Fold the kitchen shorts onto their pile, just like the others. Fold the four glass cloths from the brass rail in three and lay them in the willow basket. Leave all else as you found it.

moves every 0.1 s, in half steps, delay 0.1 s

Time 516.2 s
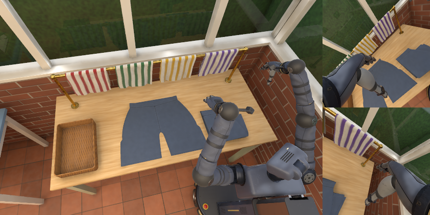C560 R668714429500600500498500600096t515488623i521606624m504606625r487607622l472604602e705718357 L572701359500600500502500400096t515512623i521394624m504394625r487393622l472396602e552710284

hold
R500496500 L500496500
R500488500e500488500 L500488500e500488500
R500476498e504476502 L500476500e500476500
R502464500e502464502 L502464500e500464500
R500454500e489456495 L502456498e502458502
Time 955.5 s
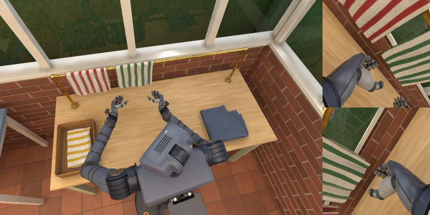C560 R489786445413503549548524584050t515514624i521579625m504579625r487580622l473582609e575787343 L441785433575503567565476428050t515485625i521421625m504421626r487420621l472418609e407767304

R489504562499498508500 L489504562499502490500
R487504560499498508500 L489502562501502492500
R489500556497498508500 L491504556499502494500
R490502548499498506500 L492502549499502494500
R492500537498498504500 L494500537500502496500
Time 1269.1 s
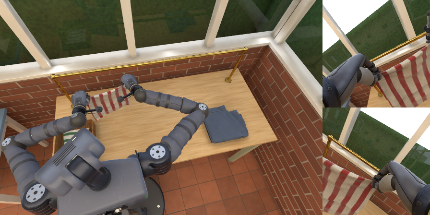C560 R448721418462583541463446576000t514536625i519549625m505549626r487547622l473549610e554704362 L401721393496583556531554422000t515464625i520451625m504451625r487453622l472451610e337709317

L493490505
hold
R500500500
R500500500
hold
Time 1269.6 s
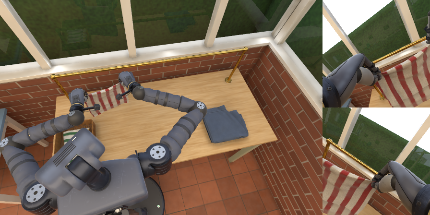C560 R447719420461582542464444575000t514536625i519549625m505549626r487547622l473549610e553704362 L400719394495582557531555423000t515464625i520451625m504451625r487453622l472451610e336709316

hold
hold
hold
hold
hold
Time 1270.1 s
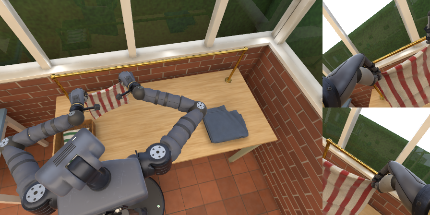C560 R447719420461582542464444575000t514536625i519549625m505549626r487547622l473549610e553704362 L400719394495582557531555423000t515464625i520451625m504451625r487453622l472451610e336709316

hold
hold
hold
hold
hold
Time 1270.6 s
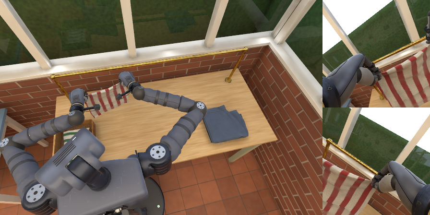C560 R447719420461582542464444575000t514536625i519549625m505549626r487547622l473549610e553704362 L400719394495582557531555423000t515464625i520451625m504451625r487453622l472451610e336709317

hold
hold
hold
hold
hold
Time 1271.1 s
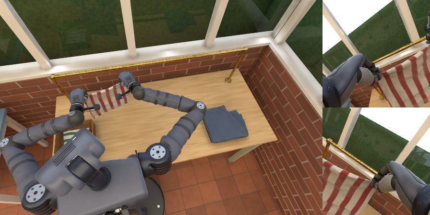C560 R447719420461582542464444575000t514536625i519549625m505549626r487547622l473549610e553704362 L400719394495582557531555423000t515464625i520451625m504451625r487453622l472451610e336709317

hold
hold
hold
hold
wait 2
R510504503498502500500 L509504509498502500500
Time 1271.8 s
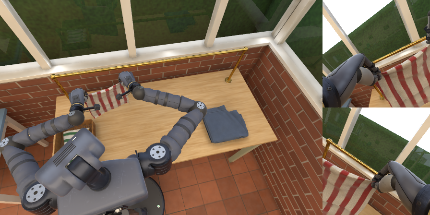C560 R447719420461582542464444575000t514536625i519549625m505549626r487547622l473549610e553704362 L400719394495582557531555423000t515464625i520451625m504451625r487453622l472451610e336709317

R523508505498504498500 L518510518
R537516508496506497500 L530516529496504500500e523500523
R548522510494506497500 L541522537494506499500e528498529
R556528511494508497500 L547526539494508499500e536506532
R560532511494510497500 L549532536492508499500e538512530
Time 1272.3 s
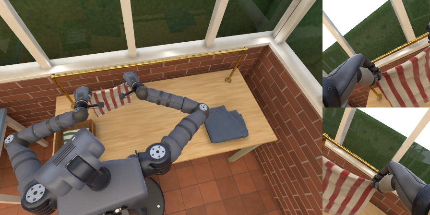C560 R457724422465585540466449579000t514536625i519549625m505549626r487547622l473549610e559703357 L409724402498585553528552419000t515464625i520451625m504451625r487453622l472451610e343710323

R556534509493512495500 L544534531492508499500
R549534508493512495500 L541534525492508499500
R541538505491510495500 L535536520492508499500
R535538504491510495500 L530538515492508499500
R524538501493512495500 L523540509492508499500
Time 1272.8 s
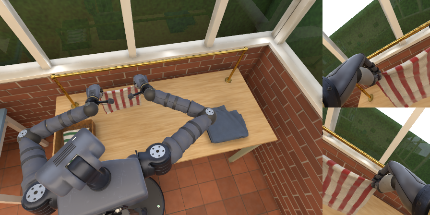C560 R469733424472588538472455585000t514536625i519549625m505549626r487547622l473549610e564703352 L418733408502588547523545414000t515464625i520451625m504451625r487453622l472451610e351713328

R518538498493512495500 L515538504492508499500e506508501
R509540491493508495500 L508538499492506499500e502510498
R504542485493506495500 L503540490492502501500e502512498
R503544473493504495500 L505546477492498501500e503518496
R506544465493502495500 L508546469492498501500
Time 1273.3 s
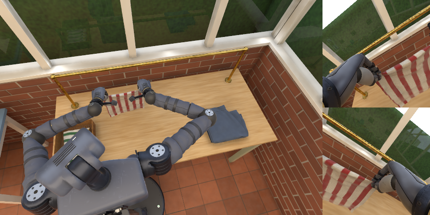C560 R473744421479592534477462589000t514536625i519549625m505549626r487547622l473549610e564706351 L422744408504592539519538409000t515464625i520451625m504451625r487453622l472451610e353717328

R509544461493500495500 L510544463492498503500
R509544459493500495500 L507544461492498503500
R509542459494500497500 L510542463492500501500
R507542461494500497500 L508542463492500499500
R508540463494500497500e509500491 L507540461494500499500e497518490
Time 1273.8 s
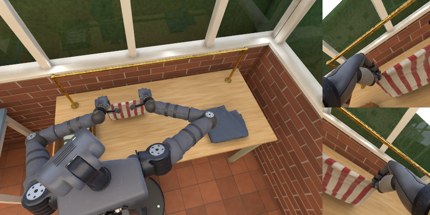C560 R476756411483594529476468592000t514536625i519549625m505549626r487547622l473549610e566708348 L424756398502594533519532407000t515464625i520451625m504451625r487453622l472451610e353723325

R509540461492498497500 L507540459494500499500e497516490
R509538459492498499500 L509538459494500499500
R509538457494500499500 L511538458492502499500
R509540459494500499500 L509540459492500499500
R509540459494500497500 L507540459494500499500
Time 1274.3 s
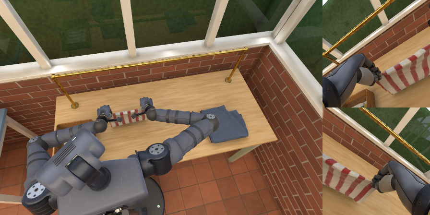C560 R478767400485596523475474593000t514536625i519549625m505549626r487547622l473549610e568709345 L427767386504596527519526405000t515464625i520451625m504451625r487453622l472451610e353729322

R509540459494500497500 L509538459494500499500
R509540459494500499500 L509538459492502499500e501518488
R509540459492498499500 L509540459492502499500e501516488
R507538461492498499500 L507540461494500499500e500520486
R507540461494500497500 L509540461494500499500e502522486
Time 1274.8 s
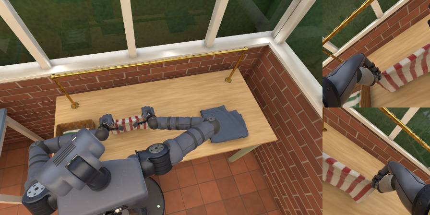C560 R481779387486598516474481595000t514536625i519549625m505549626r487547622l473549610e570711342 L429779374505598520519519404000t515464625i520451625m504451625r487453622l472451610e353735318

R507540461494500497500 L509540461494500499500e504522485
R507540461494498499500 L509540461492500499500e504522483
R509540461494498499500 L509542459492500499500e502522484
R509540461494500499500 L509542459494502499500e502522484
R509542459494500497500 L507540461494502499500e502520484
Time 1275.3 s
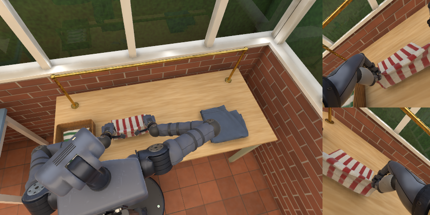C560 R483790377488599510473487595000t514536625i519549625m505549626r487547622l473549610e570714340 L432790363506599514519513403000t515464625i520451625m504451625r487453622l472451610e354741314

R509540459494500497500 L507540461494500499500e504520483
R509540461494500499500 L509540461494500499500
R509540461492500499500 L509540459492500499500
R507538459492498497500 L509538461492502499500
R507538459490498497500 L509538461490502497500
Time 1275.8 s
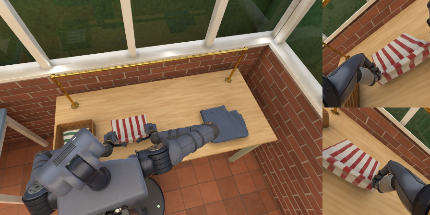C560 R485800365490599504472494596000t514536625i519549625m505549626r487547622l473549610e570718339 L434800352507599508518506402000t515464625i520451625m504451625r487453622l472451610e355746309

R509538461487500495500 L507538459488500497500
R508534463487500495500 L508534463488500497500e503510490
R506528469490498497500 L506528467488502497500
R505522475492498499500 L505520477492502499500
R504516483494500499500 L504516483494500501500
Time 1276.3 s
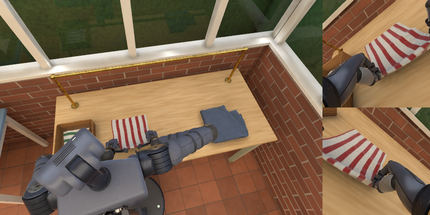C560 R487809356492600494471504596000t514536625i519549625m505549626r487547622l473549610e569721338 L436809343509600498517496402000t515464625i520451625m504451625r487453622l472451610e356750306

R503508492 L503508492
hold
hold
hold
R500500498t503523491i500489495m499496497r500503500l499502500 L500502498t502478491i499511495m500503497r500498500l500497500
R500502496t502508496i502505501m499507499r500508500l498508501 L500504496t501492497i500497500m500492500r500492500l498489501
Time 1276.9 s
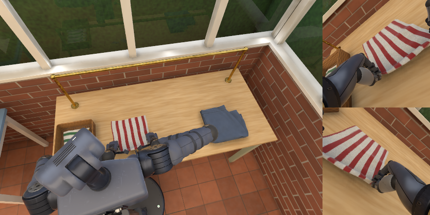C560 R488810355493599492472505596000t514536625i519549625m504549626r487548622l472550610e569721338 L436810341509600496517495402000t515465625i520451625m504450625r487452622l472450610e357750305

R499504494t501491499i502517502m499517501r498523501l498521501 L499504494t500509499i501483501m500482501r498474502l499478501
R501504494t501484499i502523500m500520500r499524500l499522500 L501502494t500516500i501479501m500479501r499473502l500477500
R502500496t500480501i501521499r501518500l501517499 L502500496t500519501i501478500m500484500r501482500l501487499
R502498496t500489500i500511498m500511499r502508499l502509499 L502498496t500511500i500488499m500491499r502494498l502493499
R502494496i500504500m500506500l501504499 L502494496t500503500l501496499
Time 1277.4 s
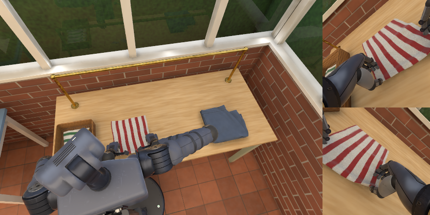C560 R488810353493599492472505596038t515520624i521574625m504572625r488574622l472575610e569721337 L437810340509600496517495402039t515480624i521426625m504427625r488426622l472426610e357751305

R502490496m500503500 L502490496r500500499
R500484496 L500484496
R498480498 L500480498
R498476502502500500500e503486506 L498476502502500500500
R499472508506500501500 L497472508506500499500
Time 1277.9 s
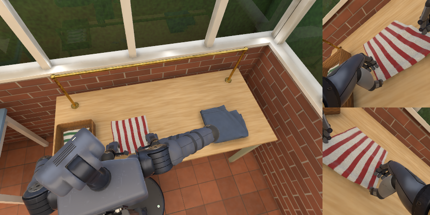C560 R488805353493600494472504596040t515519624i521574626m504574625r488574621l472576609e570719337 L437805340509600497517496402039t515480624i521426625m504426625r488426622l472424609e356750305

R498466516510500503500 L496466517510500501500e497488512
R495464523513500505500 L495464525512498503500e498486516
R490476533511502505500 L494476533512498503500e500488514
R487492544510502503500 L489492544510500503500e497488512
R484500554510502503500 L487500556510500503500e497488512
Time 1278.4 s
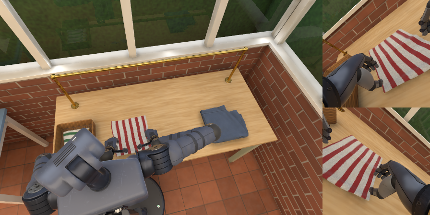C560 R486799361490599503472494596040t515519624i521574626m504574625r488574621l472576609e570717338 L435799348507599507518505402039t515480624i521426625m504426625r488426622l472424609e355747308

R481502559508502503500 L486500564508498501500e498486514
R479500563508502503500 L486502568508498501500e500486516
R478500565508502501500 L486502570510500501500e500486516
R476502567508502501500 L485502572510500501500e502486516
R476504567508502503500 L483502573508500501500e504486516
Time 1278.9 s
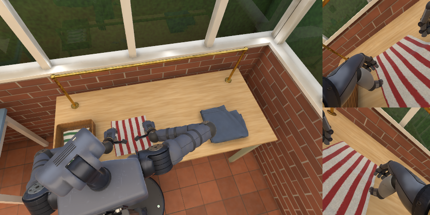C560 R480800378488599511474487596040t515519624i521574626m504574625r488574621l472576609e565721343 L431800366506599515519514403039t515480624i521426625m504426625r488426622l472424609e355743313

R476504569510500503500 L483504573508500501500e506488515
R478504565510500503500 L484504570510498501500e508492515
R479504563508502503500 L486504566510498503500e510494515
R483506558508502503500 L487506562508500503500e512494515
R486512552506502501500 L487512556506500501500e513496510
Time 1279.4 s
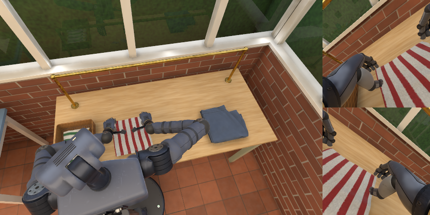C560 R475801396486597519476478595040t515519624i521574626m504574625r488574621l472576609e559725348 L427801385504597523519522404039t515480624i521426625m504426625r488426622l472424609e358741317

R487518546504502502500 L488518548506500499500e513500508
R491530539 L490530537e517506506
R494540531502500500500 L494540531e521512504
R496538521 L497538523e520512502
R498528514 L497528512e514508500
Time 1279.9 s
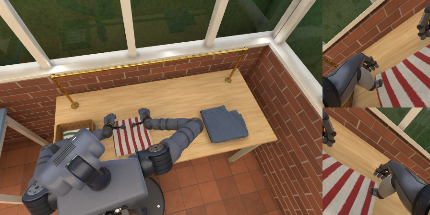C560 R472810406486597521476476594040t515519624i521574626m504574625r488574621l472576609e553730351 L425810396504597525519524405039t515480624i521426625m504426625r488426622l472424609e363742318

R499512506 L497514504
hold
L500498500
R500500500
hold
hold
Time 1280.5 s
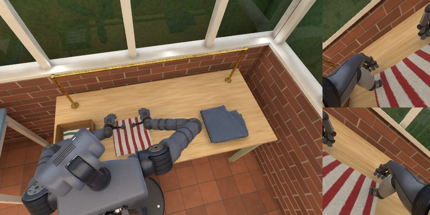C560 R472811407486597521476476594040t515519624i521574626m504574625r488574621l472576609e552731352 L424811396504597525519524405039t515480624i521426625m504426625r488426622l472424609e363743318

L502500500
L502500502
hold
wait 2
R500506500 L500506498
R500512500 L500512498
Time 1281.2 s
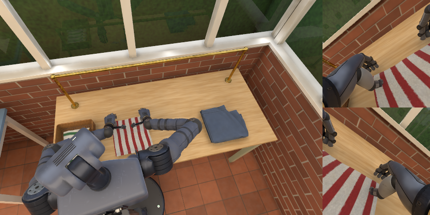C560 R472811407486597521476476594040t515519624i521574626m504574625r488574621l472576609e552731351 L425811397504597525519524405039t515480624i521426625m504426625r488426622l472424609e364743318

R500516500 L500516500
R500516500 L498514502
R498510504 L498510504
R497502512 L497504510
R495502523t500500501 L494502521
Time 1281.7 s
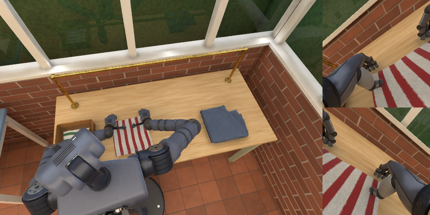C560 R472814408486597521476476594039t515520624i521574626m504574625r488574621l472576609e550732352 L425814397505597525519524405039t515480624i521426625m504426625r488426622l472424609e365744318

R493504529 L493502529
R492504535 L492502535
R493504539 L491502539
R493504541t499500500 L489502542t500501500e516490518
R491504541 L491502541e519488520
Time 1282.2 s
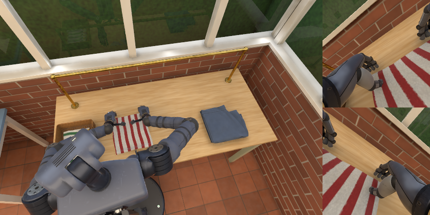C560 R470814417485597521476476594039t515520625i521574626m504574625r488574621l472576609e546733355 L422814406504597525519524405039t515480624i521426625m504426625r488426622l472424609e369742322

R493504541 L491502541
R491504539e478498517 L491502541
R493504541e476498519 L491502539
R491504541e476500515 L491502539
R491504541e475500513 L491502541t501500500
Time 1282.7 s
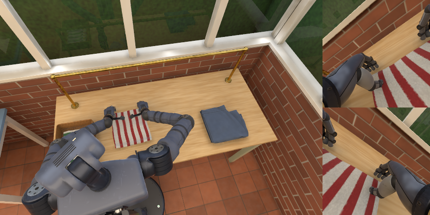C560 R468814427486597521476476594039t515520624i521574626m504574625r488574621l472576609e540732359 L420814417505597525519523405040t515481624i521426625m504426625r488426622l472424609e374740326

R493504539e475500513 L491502541
R492504537 L492502537
R494504533 L494502531
R495504525t500499500 L495502523t500499500
R498504516 L496502517t499499500
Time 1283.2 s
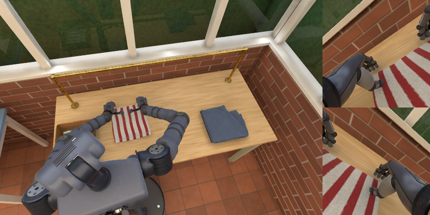C560 R466814436485597521477476594039t515520624i521574626m504574625r488574621l472576609e534732363 L418814426504597525519524405040t516481624i521426625m504426625r488426622l472424609e382738329

R499504508 L499502510
hold
hold
hold
R500504500
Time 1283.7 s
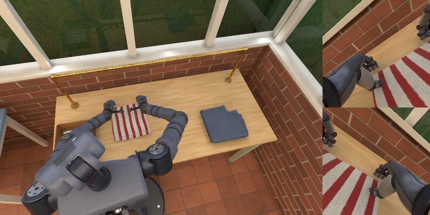C560 R466814437486597521476476594039t515520624i521574626m504574625r488574621l472576609e534732363 L418814427504597525519524405039t515480624i521426625m504426625r488426622l472424609e383738330

hold
L498504500
L498506500t500501500
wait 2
R500496502t500500501 L498496500
R500486500498500500500 L500486500498500500500t499501501
R500472498496500498500 L500472500496500500500e484496500
R500466496496498498500t500500499 L502466498496500498500
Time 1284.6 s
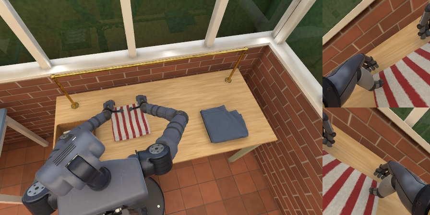C560 R465810437486597519476478595040t515519625i521574626m504574625r488574621l472576609e535730364 L418811427504597523519522404040t515481625i521426625m504426625r488426622l472424609e381737330

R503474492494498499500 L501474492494500499500
R505486489494500497500 L501486490492500499500t500500499
R504494483492500497500 L504494483492502499500
R505496477492500497500 L505496477492502499500
R510498469492500497500 L504496469492500499500
